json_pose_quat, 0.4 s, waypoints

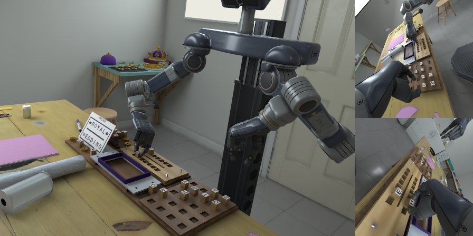R 461 -64 56, 29 1 -96, 1 100 2, 10, tips 15 29 124, 15 64 125, 7 44 64, -10 42 57, -22 41 52. L 415 331 185, 0 0 -100, -31 95 0, 13, tips 15 -27 124, 15 -66 125, 6 -43 74, -10 -40 66, -22 -39 60. Base. Camera 1062 742 530, -66 -69 -32, -74 66 10
{"right": {"position": [0.461, -0.064, 0.056], "rotation": [0.145, 0.006, 0.989, 0.008], "gripper": 0.010, "thumb": [0.015, 0.029, 0.124], "index": [0.015, 0.064, 0.125], "middle": [0.007, 0.044, 0.064], "ring": [-0.010, 0.042, 0.057], "little": [-0.022, 0.041, 0.052]}, "left": {"position": [0.415, 0.331, 0.185], "rotation": [0.002, 0.155, -0.988, 0.001], "gripper": 0.013, "thumb": [0.015, -0.027, 0.124], "index": [0.015, -0.066, 0.125], "middle": [0.006, -0.043, 0.074], "ring": [-0.010, -0.040, 0.066], "little": [-0.022, -0.039, 0.060]}, "base": [0.000, 0.000, 0.000]}

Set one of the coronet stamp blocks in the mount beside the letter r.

{"right": {"position": [0.455, -0.102, 0.075], "rotation": [0.125, -0.035, 0.992, 0.012], "gripper": 0.013, "thumb": [0.015, 0.027, 0.124], "index": [0.014, 0.067, 0.125], "middle": [0.007, 0.043, 0.069], "ring": [-0.010, 0.041, 0.061], "little": [-0.021, 0.038, 0.056]}, "left": {"index": [0.015, -0.067, 0.125], "middle": [0.006, -0.043, 0.075], "ring": [-0.010, -0.040, 0.067], "little": [-0.021, -0.039, 0.060]}}
